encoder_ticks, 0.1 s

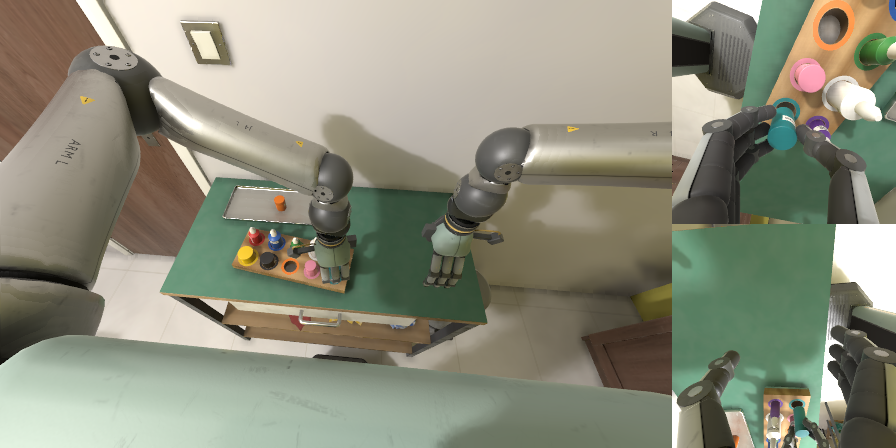R joints 104 45 -116 125 -72 0 -12, 415 -206 941, -1 0 -100, -100 0 1, 105, tips 0 -62 145, 23 60 147, 0 60 147, -23 60 147. L joints 97 15 -114 117 -66 -4 23, 391 36 897, -1 -1 -100, 97 24 -1, 28, tips 0 22 145, 23 -18 145, 0 -23 147, -23 -18 145. Torso joints 778. Base. Head 5 56. Camera 126 5 1492, 55 5 -83, 9 -100 0
3229,2555,733,3474,1232,2044,1916,105,0,-62,145,23,60,147,0,60,147,-23,60,147,3147,2224,752,3374,1293,2005,2309,28,0,22,145,23,-18,145,0,-23,147,-23,-18,145,778,0,0,2048,2106,2685

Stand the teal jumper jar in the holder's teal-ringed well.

3232,2556,735,3476,1230,2048,1917,106,0,-62,145,23,60,147,0,60,147,-23,60,147,3142,2225,753,3371,1292,2001,2306,13,0,16,143,23,-18,145,0,-13,144,-23,-17,145,775,0,0,2048,2105,2685
